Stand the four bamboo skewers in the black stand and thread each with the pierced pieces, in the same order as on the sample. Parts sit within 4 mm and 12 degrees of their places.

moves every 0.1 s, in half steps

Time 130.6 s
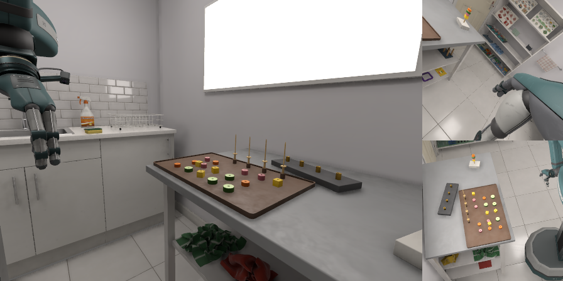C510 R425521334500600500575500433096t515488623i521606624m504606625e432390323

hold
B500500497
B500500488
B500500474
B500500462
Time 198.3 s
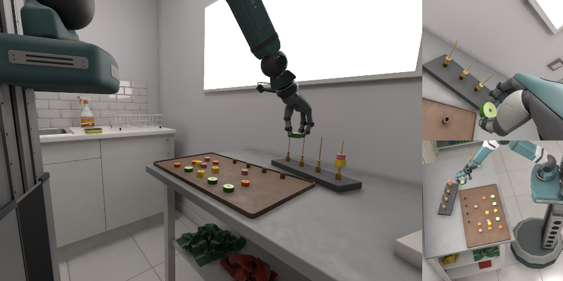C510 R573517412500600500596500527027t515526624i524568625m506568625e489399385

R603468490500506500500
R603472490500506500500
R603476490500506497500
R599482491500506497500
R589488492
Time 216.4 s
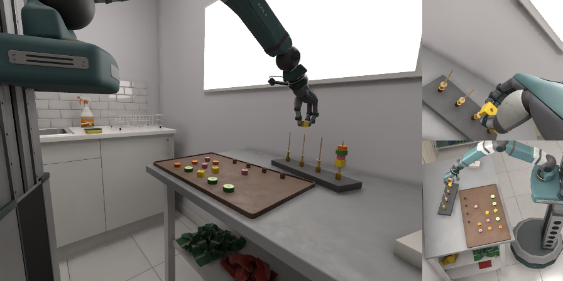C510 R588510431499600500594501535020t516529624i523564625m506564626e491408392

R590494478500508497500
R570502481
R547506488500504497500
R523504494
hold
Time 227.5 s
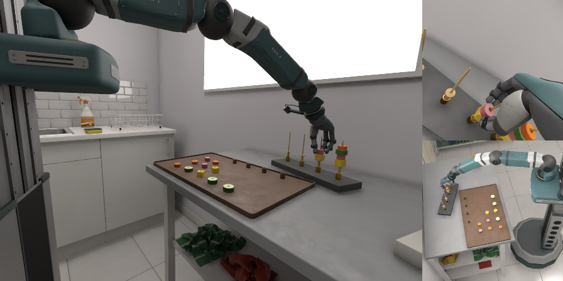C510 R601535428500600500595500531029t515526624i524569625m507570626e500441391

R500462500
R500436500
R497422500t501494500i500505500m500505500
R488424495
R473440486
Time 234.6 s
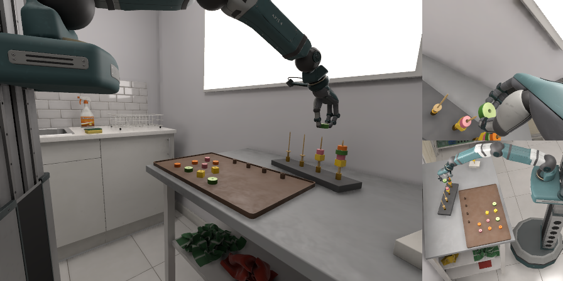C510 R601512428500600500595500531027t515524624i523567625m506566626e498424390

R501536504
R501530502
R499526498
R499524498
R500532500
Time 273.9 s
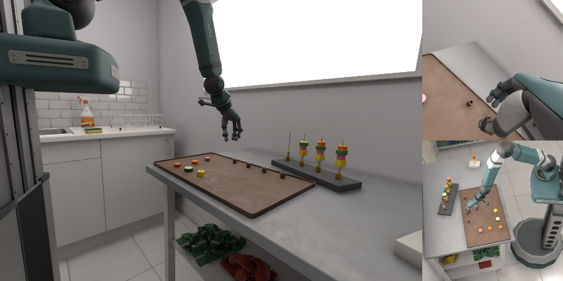C510 R518531456500600500575500566033t515523624i524571625m507571625e473397411

R396542515500482500500
R396544515500482500500
R398546514500482503500
R403546515500482503500
R415544513500484500500
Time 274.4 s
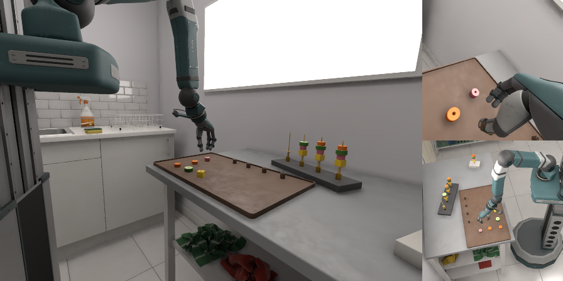C510 R491543459500600500563500578033t515523624i524571625m507571625e467403422

R435534509500486500500
R457522507500492500500
R477512503
hold
R498500501500500500500
hold
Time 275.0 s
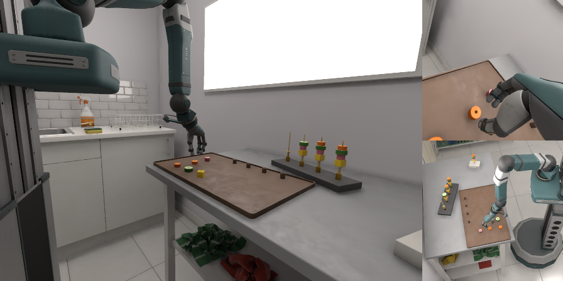C510 R484548460500600500559500581033t515523624i524571625m507571625e464407427

R498502501
R495510507500498500500
R493520511
R493534511500498500500
R496540508500498500500t500504500i500496500m500495500
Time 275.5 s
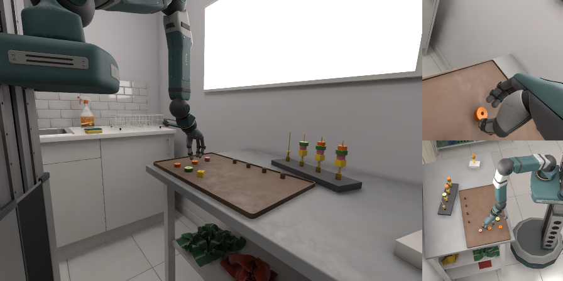C510 R482553462500600500557500582033t515523624i524570625m507571625e464412429

R497534503
R498524501t500504500i500496500m500495500
R499514498t500503500i500496500m500495500
Rt500503500i500496500m500495500
Rt500501500i500496500m500499500
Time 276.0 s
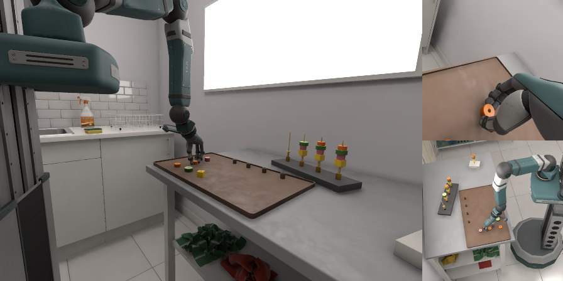C510 R482558463500600500557500582022t515527624i524564625m507564626e465417431

R500500500t500499500i500495500m500501500
Rt500503500i500499500m500498499
Rt500507498i499499499m500496498
R500498500t500506499i499500499m500497499
R502482499i499499500m500497500
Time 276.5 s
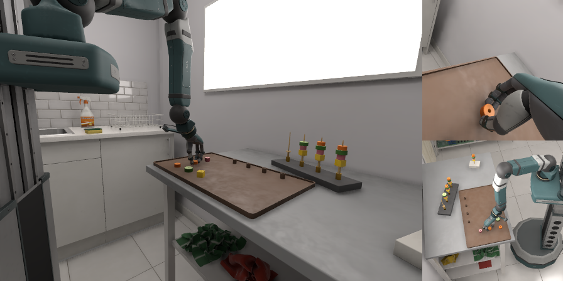C510 R482557463500600500557500582021t515528624i524564625m507564625e465417431

R509464498500502500500i500498500
R532448492500508500500m500496499
R555440486500512500500i500497499
R577438481500516500500t500505499
R590442478500520500500
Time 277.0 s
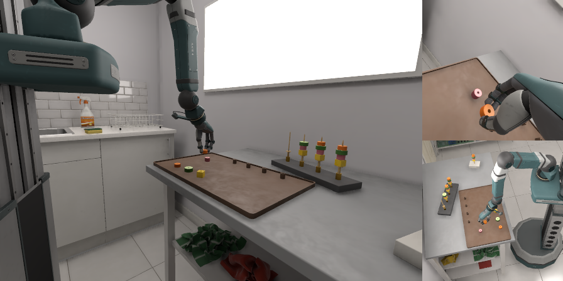C510 R495543460500600500565500576021t515528624i524563625m507563626e467405423

R597446477500520500500t501506499
R601450474500520500500
R603452475500518500500
R605454476500518500500
R605456476500518500500
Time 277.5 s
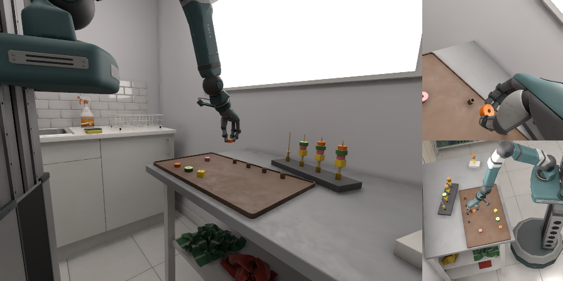C510 R522529454500600500578500563020t516528624i524563625m507563626e474397411

R607458476500516500500t500507498m499496498
R607462476499514498500
R606464478499514498500
R607466479500514500500
R608468481500514500500
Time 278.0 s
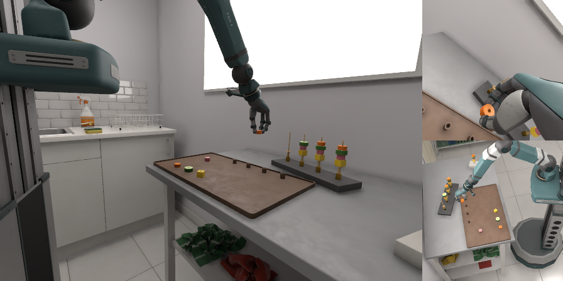C510 R551520449499600500586501551020t516528624i524563625m506563625e480398403

R611468484502512499500m500496499
R609472485500510497500i499497499
R609476488499510498500
R609478491500510500500
R606484496502508499500
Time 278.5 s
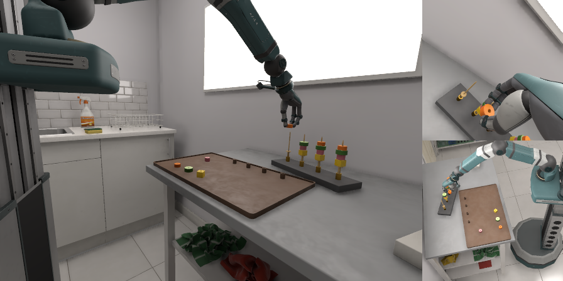C510 R580513446499600500590501543020t516528624i523563625m506563626e489409399

R595490499500506497500
R572496503
R548500505500502497500
R523500502
R506500501
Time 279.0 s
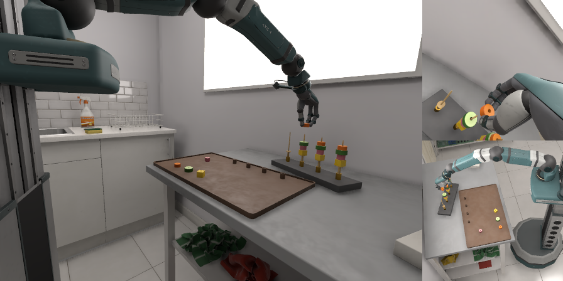C510 R594512447500600500591500541020t516528624i523563625m506563626e495425398

hold
hold
R498514501t499507499
R500526503
R500530503
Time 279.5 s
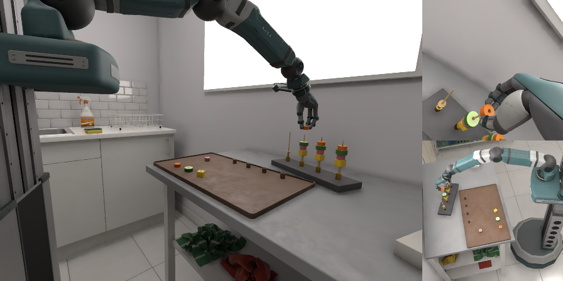C510 R594516447500600500591500541020t515528624i523563625m506563626e495426399

R498526501
R500522500
R500520500
R500522500500500500500
R500526500
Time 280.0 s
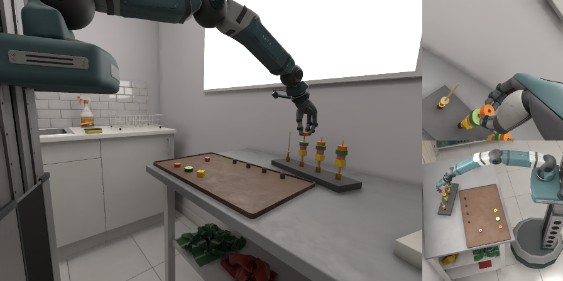C510 R594522447500600500591500541020t515528625i523563625m506563626e496431399

R500530500
R500530500t500505499i500498500m500497499
R499522498t500502500i500499500m500499500
Rt500499500i500501500m500501500
R500500500t500497500i500503500m500503500
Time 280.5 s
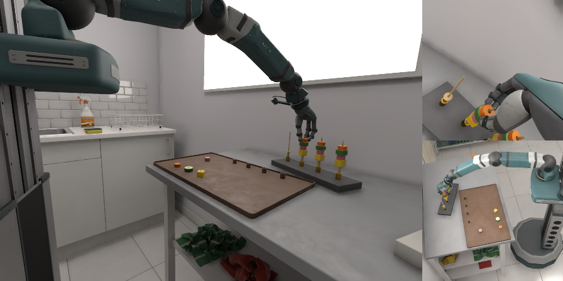C510 R594527447500600500591500541022t515527625i524564625m506564626e497436399

R500500500t500495500i500505500m500505500
Rt500495500i500506500m500507500
Rt500498500i500504500
Rm500502500
R500494500
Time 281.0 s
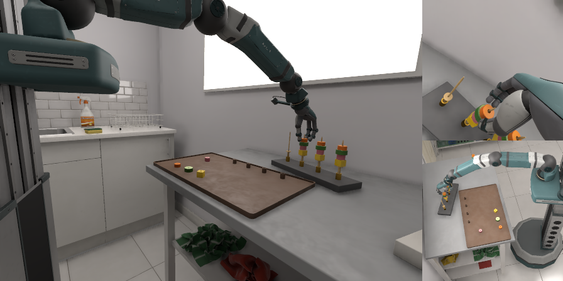C510 R594527447500600500591500541033t515523625i524570625m506571626e497436399

R500480500
R497462500
R490448498499498498500
R476448493497496500500t500498500i500503500m500503500
R450462487493490498500
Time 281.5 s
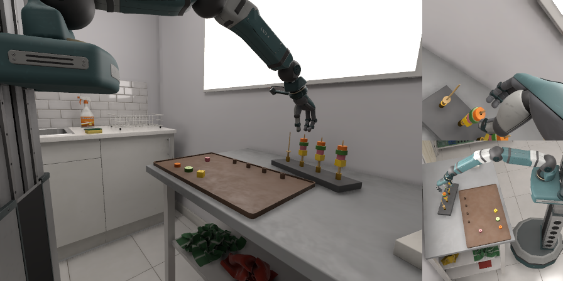C510 R590516446501600499590500543035t515522625i524571625m506572626e495425399

R424480480492484496500
R403498476489480496500
R393512474488480495500
R392524472488480495500
R395530473488480495500
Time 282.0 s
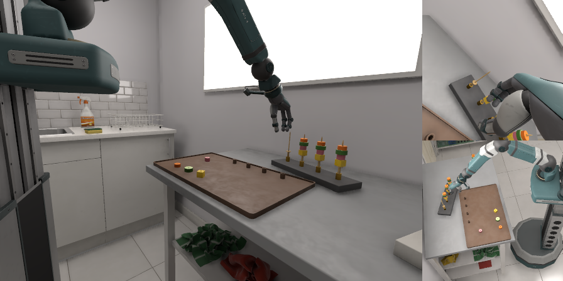C510 R564518439508599490581499559037t514521625i524573625m506573626e486402397

R395532473489480493500
R393534474491480495500
R393536474491480495500
R398538473491480495500
R398540473492482494500
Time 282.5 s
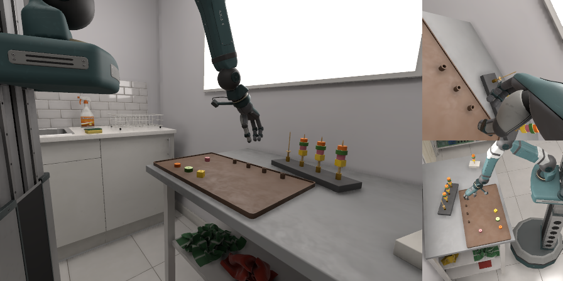C510 R536527431517597484568500573037t514521625i524573625m506573626e480395399

R399540474492482494500
R396540474493482495500
R396540474495482494500
R398540473495482494500
R400542473496482495500
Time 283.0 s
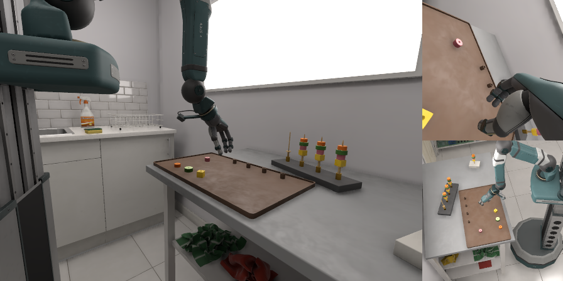C510 R509538424527595483555500584037t514521625i524573625m506573626e479398404

R404538475496484495500
R417532478497486497500
R436524482499490498500
R458516490500494500500
R481508495
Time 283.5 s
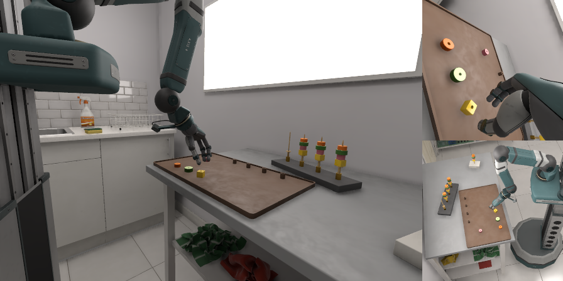C510 R492545419531594484547500588037t514521625i524573625m506573626e480407412

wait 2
R500500500
R500504503
R496516511500498503500
R496530517500496503500
R496540514
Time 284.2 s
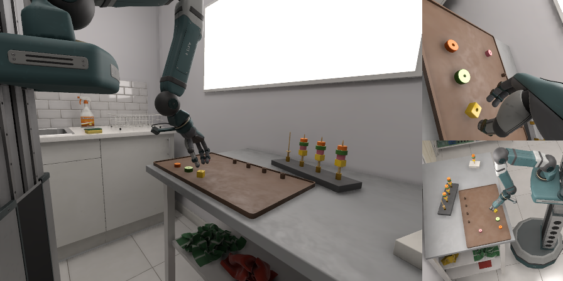C510 R491548421530594484545500589037t514521625i524573625m506573626e480411414

R498544507t501505500i500495500m500494500
R498540501
R498530501t501503499i500499500m500499499
R498516501t500507499i500498500m500498499
R500506500501502502500t500501500
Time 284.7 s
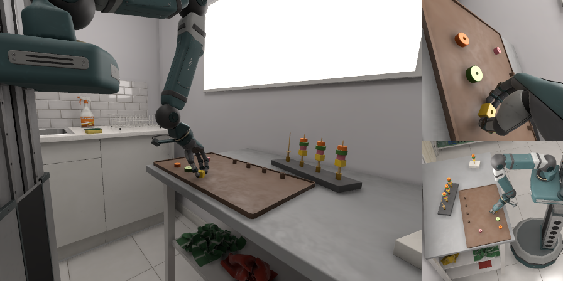C510 R491557422530594485545500589028t515526624i524569625m506569625e483421417

R500500500503506503500m500498500
R502500499504510507500i500498500
R503500497506516511500i500498500
R503500497509522514500
R503500497510526515500
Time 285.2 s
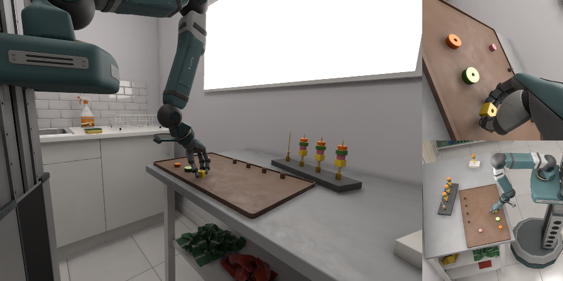C510 R490557422520597487555500583026t515527625i524567626m506567625e483419416

R506500498511528517500
R506500498513528515500i500501500
R505500496513528513500
R502498496513528513500
R502498496513528513500
